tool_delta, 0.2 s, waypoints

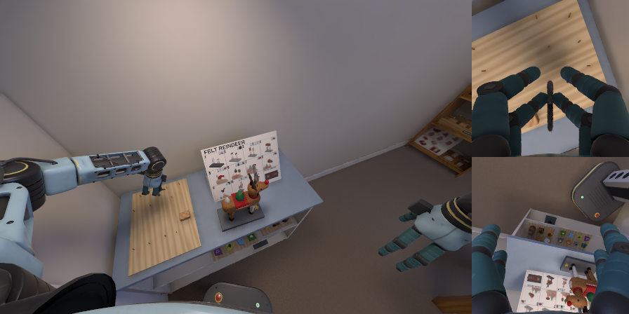R 412 422 112, 0 100 0, -80 -1 -60, 112, tips 19 -66 131, 19 66 131, -19 66 131, -19 -66 131. L -373 622 378, -36 93 1, 3 0 100, 22, tips 19 19 131, 19 -19 131, -19 -10 131, -19 10 131. Base. Camera 799, 0 73 68, 100 0 0

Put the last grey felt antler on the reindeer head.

R500500500500500500500t500500500i500500500m500500500r500500500 L448511449493499519501t500501500i500500499m500504499r500496498 B500500500
